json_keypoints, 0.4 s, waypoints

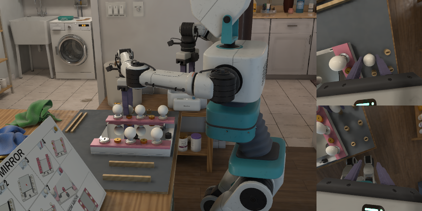R 280 -160 156, 0 0 -100, -24 -97 0, 57. L 528 -34 53, 0 0 -100, 13 -99 0, 49. Base. Camera -158 1362 651, 34 -87 -35, -94 -35 -2
{"right": {"points": [280.1, -160.4, 276.1, 289.4, -123.1, 156.1, 270.9, -197.8, 156.1]}, "left": {"points": [528.4, -33.8, 173.4, 532.9, -68.4, 53.5, 524.0, 0.3, 53.4]}, "base": [0.0, 0.0, 0.000]}

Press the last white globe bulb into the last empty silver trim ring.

{"left": {"points": [528.2, -33.7, 178.4, 531.8, -60.8, 58.5, 524.9, -7.3, 58.3]}}
